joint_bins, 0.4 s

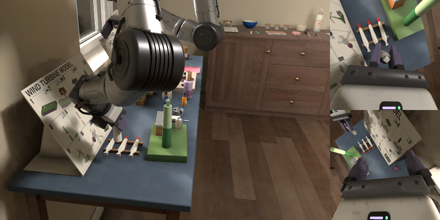R joints -19 2 4 132 53 -99 113, 281 -133 333, 13 75 -65, 99 -17 0, 94. L joints -35 33 -23 112 56 -60 90, 100 169 144, -14 -62 -77, -97 22 0, 22. Torso joints 734. Base. Camera -333 881 581, 33 -84 -43, -92 -38 3

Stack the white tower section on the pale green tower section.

128 128 128 128 128 128 128 255 124 128 102 180 90 88 151 33 128 128 128 128
